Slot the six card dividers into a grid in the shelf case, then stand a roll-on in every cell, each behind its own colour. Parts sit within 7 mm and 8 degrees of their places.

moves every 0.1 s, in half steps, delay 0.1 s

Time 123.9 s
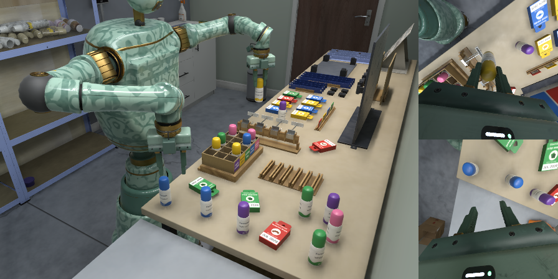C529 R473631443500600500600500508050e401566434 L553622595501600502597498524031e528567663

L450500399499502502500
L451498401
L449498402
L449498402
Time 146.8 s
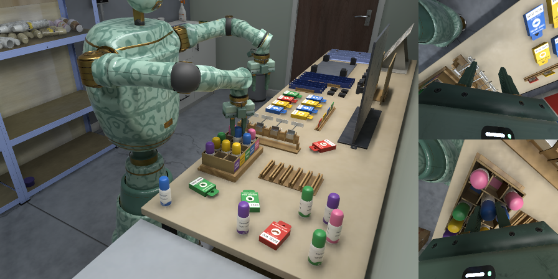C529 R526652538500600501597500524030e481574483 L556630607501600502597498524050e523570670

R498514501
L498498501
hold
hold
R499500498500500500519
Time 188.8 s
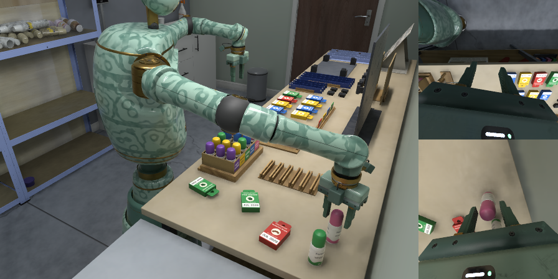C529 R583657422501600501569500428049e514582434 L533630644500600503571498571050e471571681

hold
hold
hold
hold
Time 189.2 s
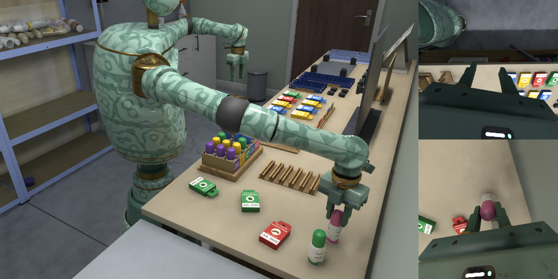C529 R583657422501600501569500428031e514582435 L533630644500600503571498571050e471571681

R498494499
R498476499
R498450501
R499422502
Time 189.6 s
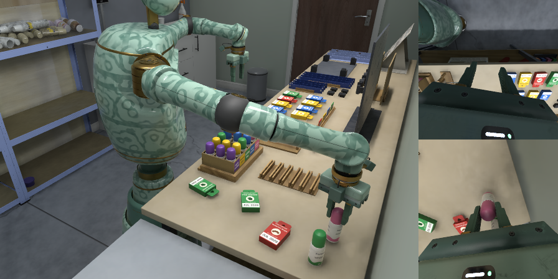C529 R583654421501600501569500428030e513581434 L533630644500600503571498571050e471571681

R499402502
R495394505
R491398515
R480422541501504502500
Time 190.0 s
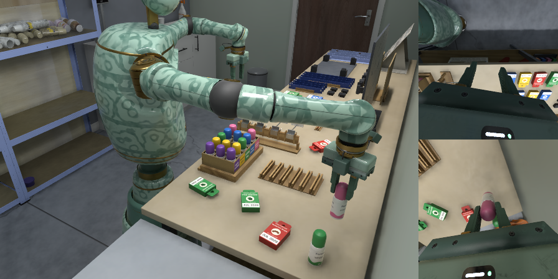C529 R583632422502600501569500428030e510571431 L533630644500600503571498571050e471571681

R469448568501508502500
R461472587500510500500
R459490596500512500500
R458500598501512502500
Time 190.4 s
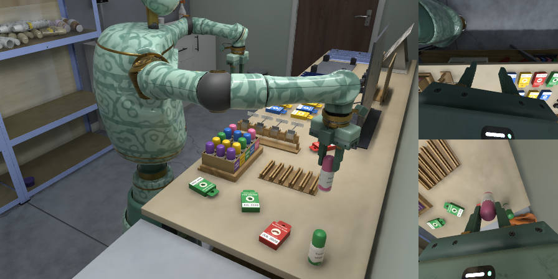C529 R576622438502600500564499423030e504564426 L533630644500600503571498571050e471571681

R456502601502512501500e493490498
R456500601502512501500e501490502
R456498601501512502500
R458500598501512502500
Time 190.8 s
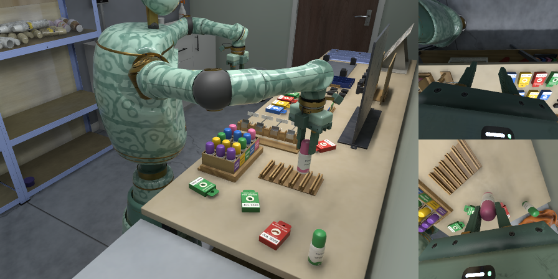C529 R567622460502600500557499418030e502562425 L533630644500600503571498571050e471570681

R458502600502512501500
R458502600502512501500
R458500600500512500500
R458500598500512500500
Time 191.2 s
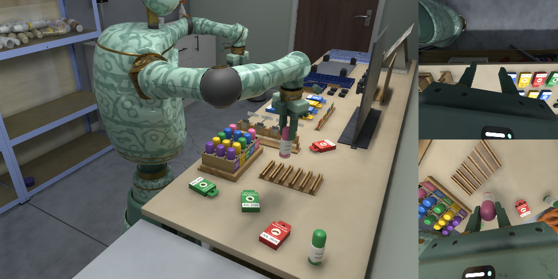C529 R558622481502600500549499413030e506562428 L533630644500600503571498571050e471570681

R458500598501510502500
R458500598502510501500
R458500598502512501500
R458500600500512500500
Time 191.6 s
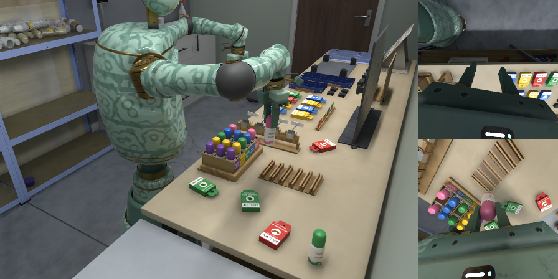C529 R549622503502600500541499409030e514561437 L533630644500600503571498571050e471570681

R458500600500512500500
R458500598502512499500
R457500596502512501500
R459500596501512502500
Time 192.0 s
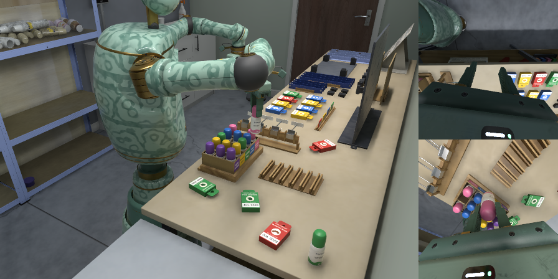C529 R539623525502600500532499405030e524561451 L533630644500600503571498571050e471570681

R461500595500510500500
R467498579502508499500
R475498554502506499500
R489498528502504499500
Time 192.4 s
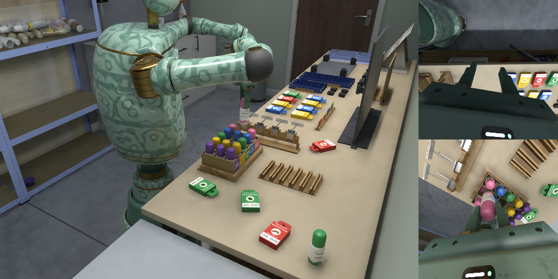C529 R532623544502600500525499403030e531562470 L533630644500600503571498571050e471570681

R496500507
hold
hold
R500498500
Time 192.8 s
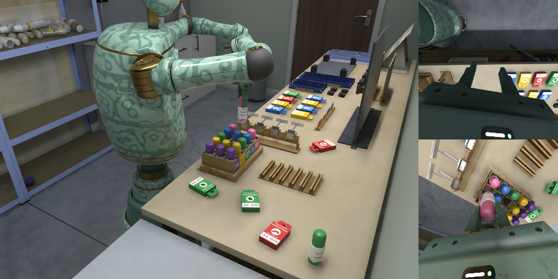C529 R531623546502600501524500403030e532562473 L533630644500600503571498571050e471570681

hold
R500512500
R501536504
R501556504
R502566501
R500566500
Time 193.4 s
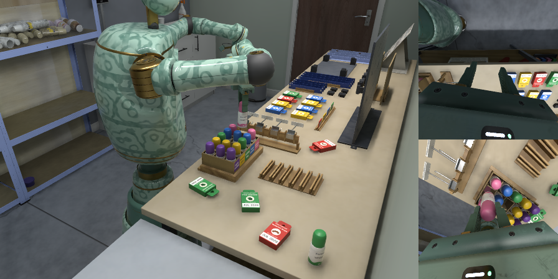C529 R531630547502600500524500403030e532567474 L533630644500600503571498571050e471570681

R500554500
R500552500
R498566499
R498564501500500500500
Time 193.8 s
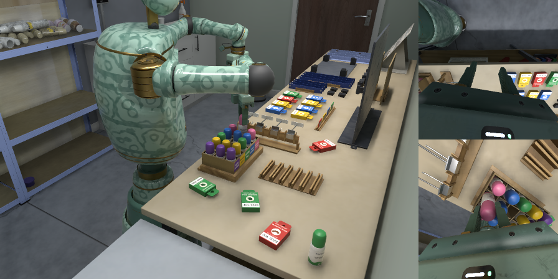C529 R531644547502600500524500403030e533575475 L533630644500600503571498571050e471570681

R500544500
R499522498
hold
R500500500
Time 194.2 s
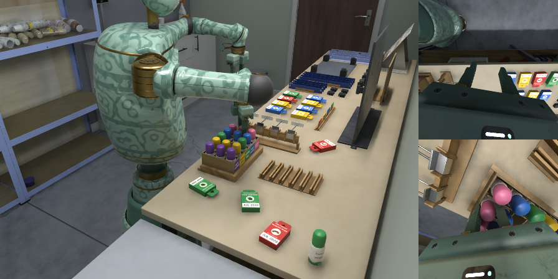C529 R531654547502600500524500403030e533582476 L533630644500600503571498571050e471571681

hold
hold
R498498501500500500519
hold
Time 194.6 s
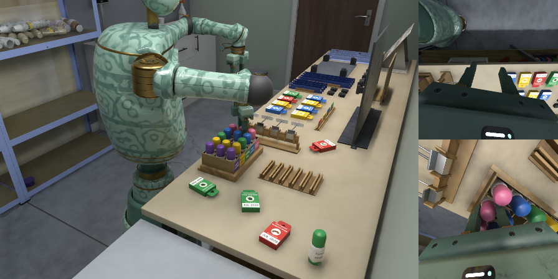C529 R531655547502600500524500403030e533582476 L533630644500600503571498571050e471570681

hold
hold
R499486498
R499464498
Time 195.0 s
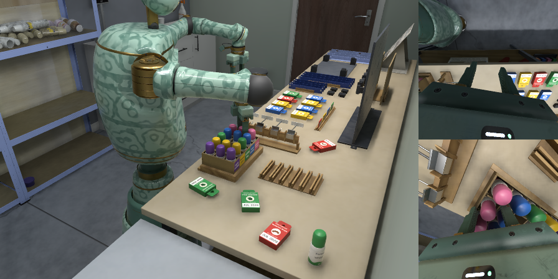C529 R531654547502600500524500403049e533582476 L533630644500600503571498571050e471570681

R500444492
R503432479
R510442454500498500500
R519470423500496500500
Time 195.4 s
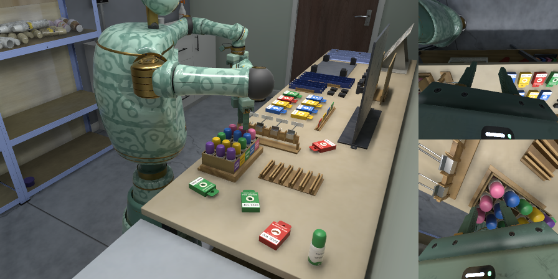C529 R531643545502600500524500403049e533575473 L533630644500600503571498571050e471570681

R522490403501494502500
R523498399499494502500
R523500399498496501500
R523500399500496500500
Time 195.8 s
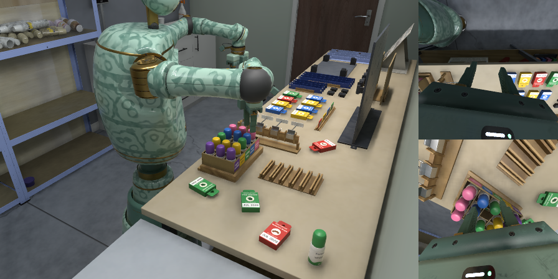C529 R536639525501600501528500404049e526571454 L533630644500600503571498571050e471571681

R523500399500494500500
R523500399498494501500e447486431
R523500399498496501500
R523498401500496500500
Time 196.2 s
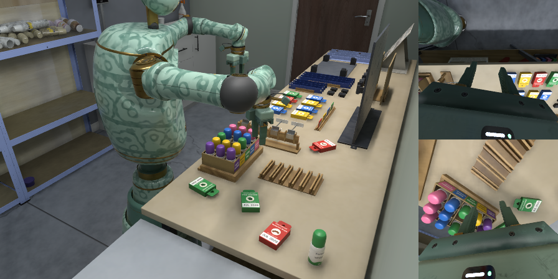C529 R542639502501600501532500405049e515569436 L533630644500600503571498571050e471571681

R525500398500494500500
R525500398498494501500
R525498398498494499500
R525500400499496498500
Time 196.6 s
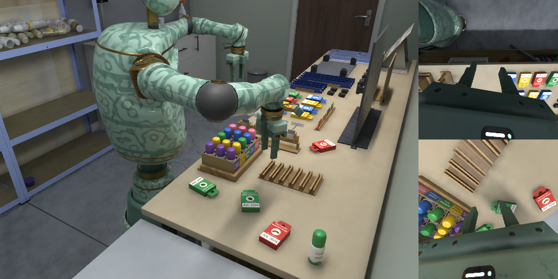C529 R547639479501600501536501407049e502569424 L533630644500600503571498571050e471570681

R523500401500496500500
R525498398500494500500
R525498398498494501500
R525500398498496499500
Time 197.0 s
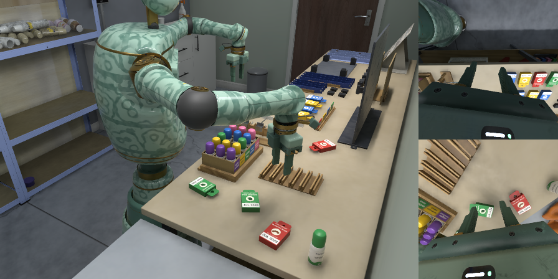C529 R553639457501600501539501408049e492571417 L533630644500600503571498571050e471570681

R525500400499496498500
R525500400500494500500e495496497
R527500400498494501500e501494502
R527498400498494499500e512498505
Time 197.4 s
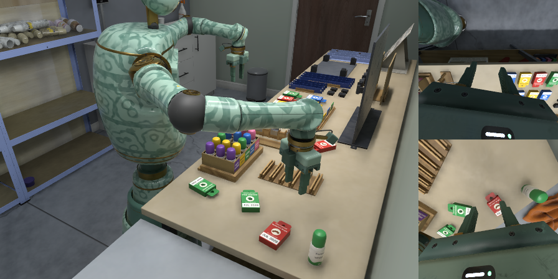C529 R558640434500600502543501410049e488571416 L533630644500600503571498571050e471570681

R525502400498494499500e517500508
R525506400498494499500
R522514418
R515528448
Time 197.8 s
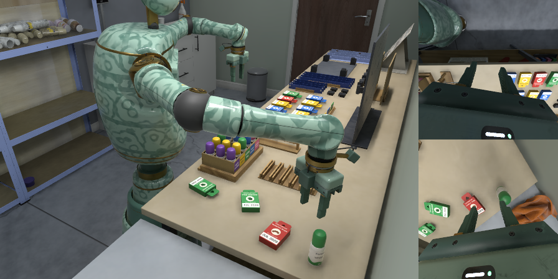C529 R564640411500600501547501412049e492571417 L532630644500600503571498571050e471571681

R510526475
R504512493
hold
R499500502500498500500
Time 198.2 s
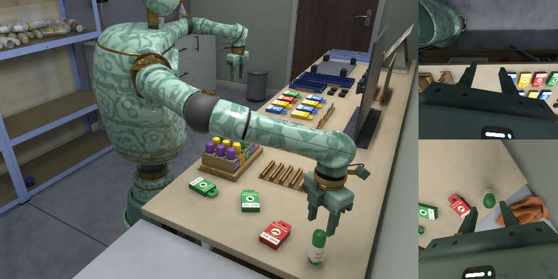C529 R566645404500600500547500412049e496573420 L533630644500600503571498571050e471571681

hold
hold
R501512498
R501528496499500498500
